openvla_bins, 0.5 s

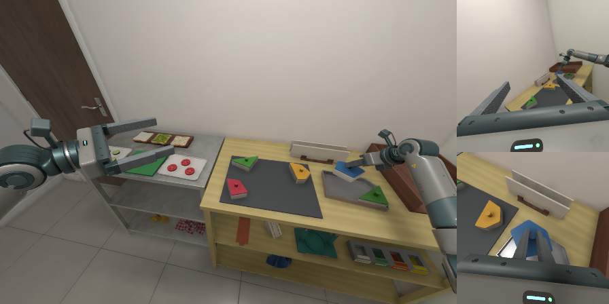R 573 60 779, -10 25 96, 99 -9 13, 20. L -183 -46 445, 82 -29 49, 56 61 -57, 128. Camera 669, 0 -79 -61

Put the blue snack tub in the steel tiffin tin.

182 152 137 129 129 130 0 128 128 128 128 128 128 255
